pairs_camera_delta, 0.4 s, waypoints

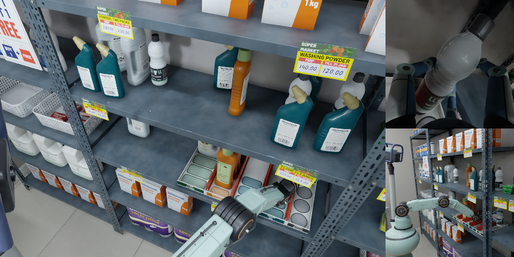R 532 151 1199, 80 -43 43, 60 51 -62, 74, tips 0 -36 147, 36 32 147, -40 31 147. Base. Camera 1071, 0 -72 -69

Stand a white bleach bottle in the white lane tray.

position x=+1 y=+3 z=+6 rotation rx=+0.2 ry=-0.1 rz=-0.2 grip=-15 thumb thumb_x=+0 thumb_y=+27 thumb_z=-10 index index_x=-8 index_y=-18 index_z=-1 middle middle_x=+9 middle_y=-15 middle_z=-1 | base forward=+0 left=+0 turn_left=+0.0
